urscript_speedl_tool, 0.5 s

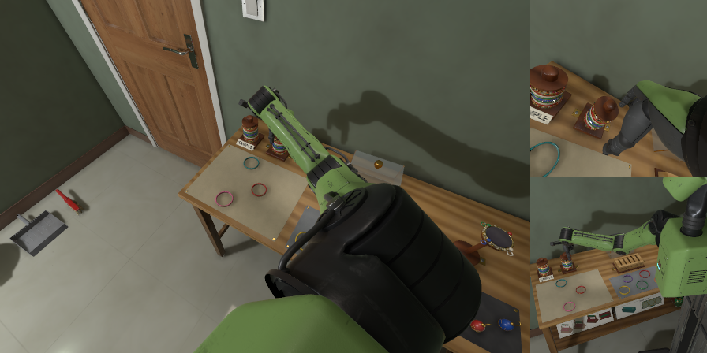R 53 587 634, 3 100 -3, 60 0 80, 55, tips 15 -1 125, 15 94 126, 7 43 74, -10 40 66. Base. Head -46 54. Camera 735, 0 80 59, 100 0 0

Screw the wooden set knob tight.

speedl(in_tool([0.016, 0.034, 0.001, -0.08, -0.31, -0.65]), a=5)
rq_move(110)
set_thumb([0.000, 0.000, 0.000])
set_index([0.000, 0.000, 0.000])
set_middle([0.000, 0.000, 0.000])
set_ring([0.000, 0.000, 0.000])
set_base([0.000, 0.000, 0.000])
set_head([0.00, 0.00])
